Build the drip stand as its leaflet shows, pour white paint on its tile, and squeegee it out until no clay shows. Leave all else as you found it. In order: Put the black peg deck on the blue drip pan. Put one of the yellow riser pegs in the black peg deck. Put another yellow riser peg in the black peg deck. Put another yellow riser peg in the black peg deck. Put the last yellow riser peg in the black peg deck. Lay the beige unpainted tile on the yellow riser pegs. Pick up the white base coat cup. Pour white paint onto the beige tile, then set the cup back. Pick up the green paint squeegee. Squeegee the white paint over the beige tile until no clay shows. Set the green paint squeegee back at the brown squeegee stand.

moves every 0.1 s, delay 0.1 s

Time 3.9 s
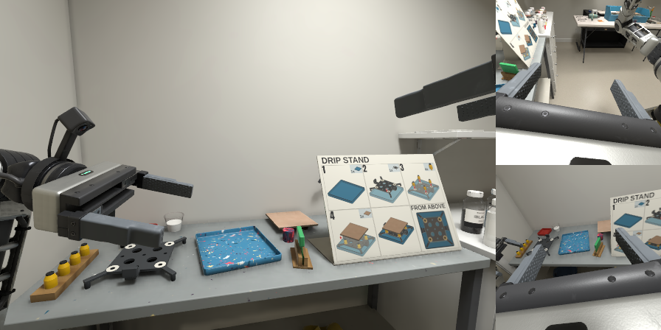C506 R550492310461519590592500539110e620534251 L476522313598521503500516401110e413580292 E506507

hold
B500500497
B500500490
B500500479
B500500468
R501500499 L501500500 B500500459
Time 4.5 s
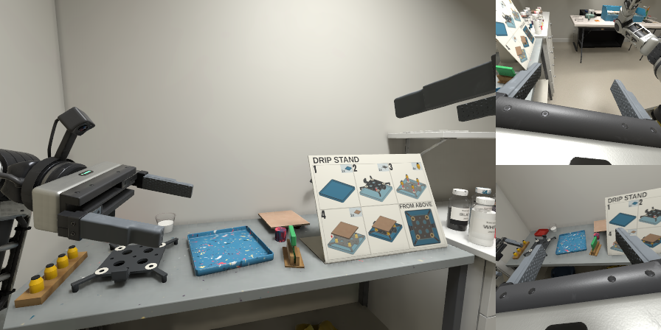C506 R550492310461519590592500539110e620534251 L476522313598521503500516401110e413580292 E506507

B500500450
B500500442
R501500500 L501500500 B500500435
B500500430
B500500426
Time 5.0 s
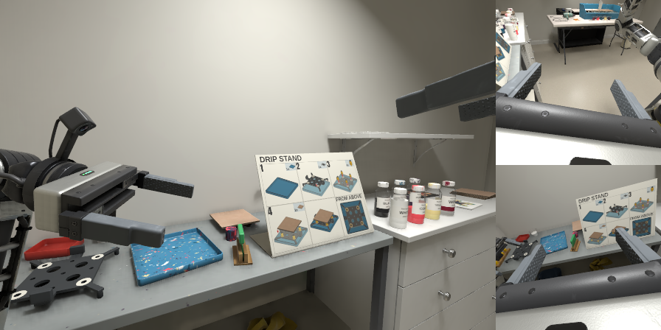C506 R551492310461519590592500539110e619534254 L477522313598521503500516401110e411580290 E506507

B500500423
B500500421
B500500421
B500500422
B500500425
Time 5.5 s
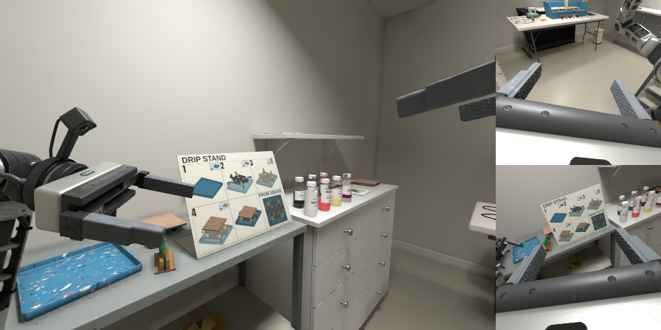C506 R551492310461519590592500539110e620534250 L477522313598521503500516401110e413580292 E506507

B500500430
B500500435
B500500442
B500500450
B500500458
